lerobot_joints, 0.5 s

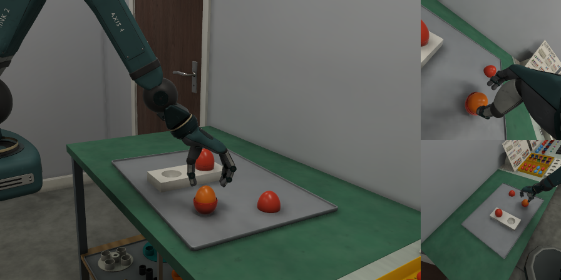R joints 33 20 130 -8 0, 466 -244 89, 0 0 -100, 84 -54 0, 55, tips 15 11 125, 24 82 126, 7 82 126. Torso joints 599. Base. Camera -111 -878 440, 65 71 -28, 75 -67 3
{"j1.pos": 32.8, "j2.pos": 20.5, "j3.pos": 130.4, "j4.pos": -8.0, "j5.pos": 0.1, "grip.pos": 58, "thumb_x.pos": 15.2, "thumb_y.pos": 11.5, "thumb_z.pos": 124.6, "index_x.pos": 23.5, "index_y.pos": 82.0, "index_z.pos": 125.6, "middle_x.pos": 6.6, "middle_y.pos": 81.7, "middle_z.pos": 125.6, "t1.pos": 599.4, "forward.pos": 0.0, "left.pos": 0.0, "turn_left.pos": 0.0}

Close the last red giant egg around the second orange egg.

{"j1.pos": 32.4, "j2.pos": 31.9, "j3.pos": 107.6, "j4.pos": 3.4, "j5.pos": 0.1, "grip.pos": 57, "thumb_x.pos": 15.5, "thumb_y.pos": 11.1, "thumb_z.pos": 124.7, "index_x.pos": 23.5, "index_y.pos": 82.0, "index_z.pos": 125.6, "middle_x.pos": 6.6, "middle_y.pos": 82.1, "middle_z.pos": 125.5, "t1.pos": 599.3, "forward.pos": 0.0, "left.pos": 0.0, "turn_left.pos": 0.0}
